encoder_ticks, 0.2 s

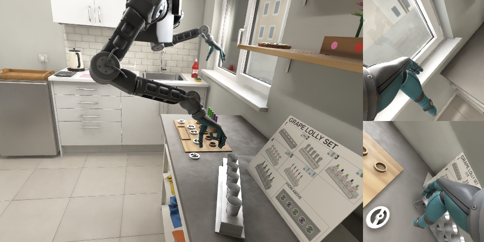R joints -28 40 -15 115 -4 -43 23, 358 -311 102, 8 -25 -96, 96 28 1, 70, tips 15 6 125, 23 91 126, 6 90 125, -10 41 65. L joints -45 39 55 133 64 -74 -3, 323 499 383, 0 0 -100, -100 0 0, 96, tips 15 12 123, 21 -106 124, 4 -106 125, -13 -107 122. Torso joints 636. Base. Camera 334 -1195 553, -12 92 -37, 98 16 8
1728,2499,1873,3357,2005,1558,2309,70,15,6,125,23,91,126,6,90,125,-10,41,65,1541,2489,2675,3559,2780,1210,2018,96,15,12,123,21,-106,124,4,-106,125,-13,-107,122,636,0,0,2048

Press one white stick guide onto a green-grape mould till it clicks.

1676,2442,1899,3362,1992,1573,2367,71,15,4,125,23,90,126,7,90,125,-10,40,66,1541,2489,2676,3559,2780,1210,2018,96,15,12,123,21,-106,124,4,-106,125,-13,-107,122,636,0,0,2048
